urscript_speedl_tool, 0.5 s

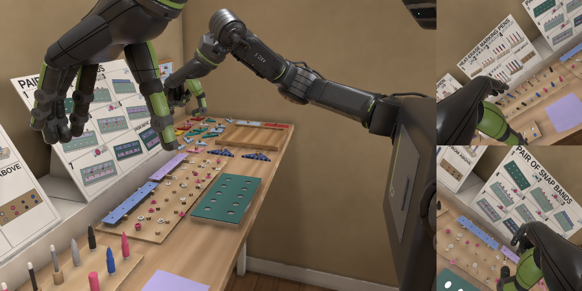R -85 210 773, 0 100 0, -97 0 24, 27, tips 17 17 108, 17 73 108, 6 44 74, -10 40 66, -21 39 60. L -105 108 335, 0 100 0, 94 0 -33, 96, tips 15 12 123, 21 -106 124, 4 -106 125, -13 -107 122, -28 -104 102. Base. Camera 435, 0 34 94, 100 0 0

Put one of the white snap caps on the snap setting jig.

speedl(in_tool([0.004, 0.007, 0.095, -0.01, 0.00, -0.08]), a=5) # right
rq_move(220) # right
set_thumb([0.000, 0.003, 0.000]) # right
set_index([-0.001, -0.004, 0.001]) # right
set_middle([0.000, 0.000, 0.000]) # right
set_ring([0.001, 0.002, -0.002]) # right
set_little([-0.001, 0.002, 0.000]) # right
speedl(in_tool([0.001, 0.000, 0.000, 0.00, 0.00, 0.00]), a=5) # left
rq_move(0) # left
set_thumb([0.000, 0.000, 0.000]) # left
set_index([0.000, 0.000, 0.000]) # left
set_middle([0.000, 0.000, 0.000]) # left
set_ring([0.000, 0.000, 0.000]) # left
set_little([0.000, 0.000, 0.000]) # left
set_base([0.000, 0.000, 0.000])
